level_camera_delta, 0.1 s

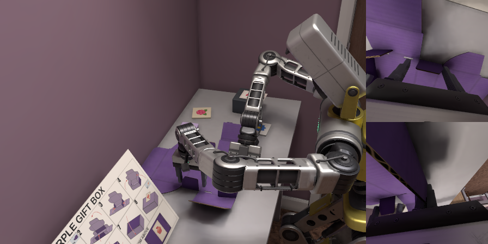R 144 923 1015, -22 81 -54, 94 2 -35, 3. L -33 914 998, 3 100 -1, -93 4 36, 81. Base. Camera 960, -4 55 83, 100 7 0

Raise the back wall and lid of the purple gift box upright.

R497501501500501500497 L509490496498500495499 B500500500
